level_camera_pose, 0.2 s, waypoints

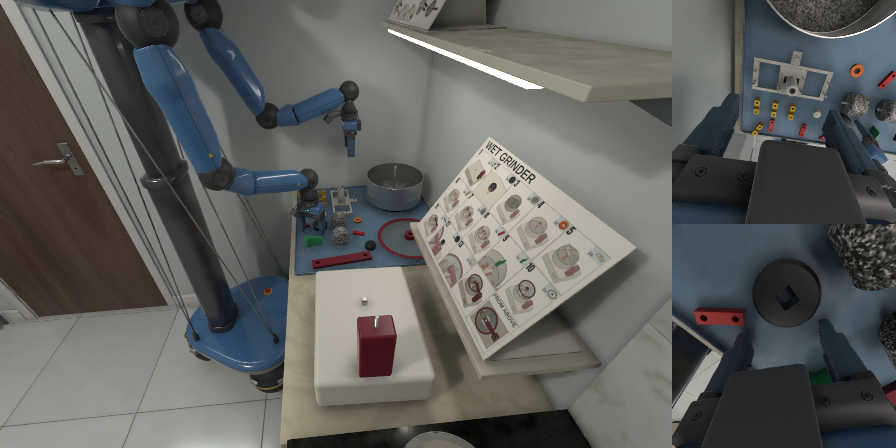R -119 737 963, 0 100 0, 92 0 -39, 74. L 38 511 1211, 0 100 0, 8 0 -100, 94. Base. Camera 758, -2 59 80, 100 4 0
R470684491500600500592500461074 L509628553500600500508500400094 B500500500

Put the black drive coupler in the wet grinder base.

R471681491500600500591500458074
